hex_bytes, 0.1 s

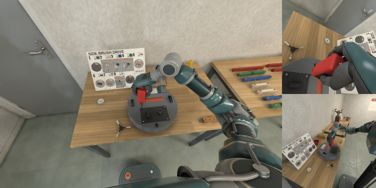R 5 454 331, 0 100 1, -97 0 23, 36, tips 15 22 124, 21 73 125, 3 73 125, -13 66 121, -28 69 109. Base. Camera 1492, 0 81 59, 100 0 0

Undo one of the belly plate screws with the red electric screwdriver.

7FA803808800800800C67800800800800800800800800800800800800800800800800800800
